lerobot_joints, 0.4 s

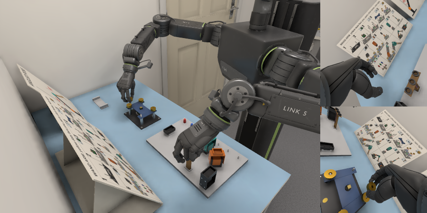R joints 100 40 -106 95 94 -43 4, 569 -87 92, 0 0 -100, 63 78 0, 16, tips 13 25 104, 20 54 105, 4 54 105, -9 35 47, -18 35 43. L joints 105 84 -96 123 72 -68 43, 473 338 150, 0 0 -100, -100 0 0, 32, tips 13 -17 105, 20 -62 105, 5 -62 105, -9 -34 56, -18 -33 50. Torso joints 567. Base. Camera 634 656 557, -21 -79 -57, -96 29 -4
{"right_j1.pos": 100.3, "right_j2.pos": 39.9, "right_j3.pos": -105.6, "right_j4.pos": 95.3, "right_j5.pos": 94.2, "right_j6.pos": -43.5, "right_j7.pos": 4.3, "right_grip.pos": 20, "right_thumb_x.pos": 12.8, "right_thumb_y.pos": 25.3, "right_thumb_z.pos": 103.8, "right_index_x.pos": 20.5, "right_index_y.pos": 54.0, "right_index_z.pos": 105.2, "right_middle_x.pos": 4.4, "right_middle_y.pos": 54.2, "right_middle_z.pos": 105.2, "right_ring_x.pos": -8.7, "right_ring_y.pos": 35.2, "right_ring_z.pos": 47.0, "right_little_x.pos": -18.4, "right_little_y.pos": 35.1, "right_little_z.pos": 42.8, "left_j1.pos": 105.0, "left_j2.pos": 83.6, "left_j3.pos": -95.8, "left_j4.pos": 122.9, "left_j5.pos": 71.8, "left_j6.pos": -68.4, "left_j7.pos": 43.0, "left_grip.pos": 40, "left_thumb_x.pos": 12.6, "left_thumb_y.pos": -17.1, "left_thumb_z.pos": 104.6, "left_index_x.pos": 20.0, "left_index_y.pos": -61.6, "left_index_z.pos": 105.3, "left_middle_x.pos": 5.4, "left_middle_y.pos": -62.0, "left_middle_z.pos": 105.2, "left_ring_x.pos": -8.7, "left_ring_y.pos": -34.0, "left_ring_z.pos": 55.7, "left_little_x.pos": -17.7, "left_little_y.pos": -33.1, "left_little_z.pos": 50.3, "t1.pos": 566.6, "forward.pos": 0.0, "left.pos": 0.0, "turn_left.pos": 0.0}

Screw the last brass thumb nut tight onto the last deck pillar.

{"right_j1.pos": 96.1, "right_j2.pos": 32.0, "right_j3.pos": -101.3, "right_j4.pos": 93.8, "right_j5.pos": 99.6, "right_j6.pos": -44.6, "right_j7.pos": -8.3, "right_grip.pos": 2, "right_thumb_x.pos": 13.8, "right_thumb_y.pos": 38.3, "right_thumb_z.pos": 100.8, "right_index_x.pos": 19.1, "right_index_y.pos": 46.5, "right_index_z.pos": 103.0, "right_middle_x.pos": 4.5, "right_middle_y.pos": 47.5, "right_middle_z.pos": 102.8, "right_ring_x.pos": -8.9, "right_ring_y.pos": 35.4, "right_ring_z.pos": 46.9, "right_little_x.pos": -18.0, "right_little_y.pos": 35.1, "right_little_z.pos": 42.7, "left_j1.pos": 105.0, "left_j2.pos": 83.6, "left_j3.pos": -95.7, "left_j4.pos": 122.9, "left_j5.pos": 71.8, "left_j6.pos": -68.4, "left_j7.pos": 43.0, "left_grip.pos": 40, "left_thumb_x.pos": 12.7, "left_thumb_y.pos": -17.3, "left_thumb_z.pos": 104.6, "left_index_x.pos": 20.1, "left_index_y.pos": -61.4, "left_index_z.pos": 105.3, "left_middle_x.pos": 5.5, "left_middle_y.pos": -62.1, "left_middle_z.pos": 105.2, "left_ring_x.pos": -8.7, "left_ring_y.pos": -34.0, "left_ring_z.pos": 55.6, "left_little_x.pos": -17.4, "left_little_y.pos": -33.1, "left_little_z.pos": 50.4, "t1.pos": 566.5, "forward.pos": 0.0, "left.pos": 0.0, "turn_left.pos": 0.0}
